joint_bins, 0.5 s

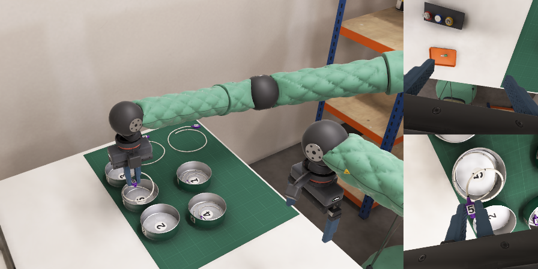R joints 75 34 -53 54 62 -104 -73, 1022 -442 115, 0 0 -100, -100 7 0, 14. L joints 96 26 -84 97 96 -98 71, 776 -13 235, 0 0 -100, 0 -100 0, 110. Torso joints 580. Camera 1314 444 953, -40 -70 -60, -87 49 1

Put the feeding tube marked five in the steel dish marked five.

111 130 129 129 124 143 126 23 128 128 128 128 128 128 128 255 128
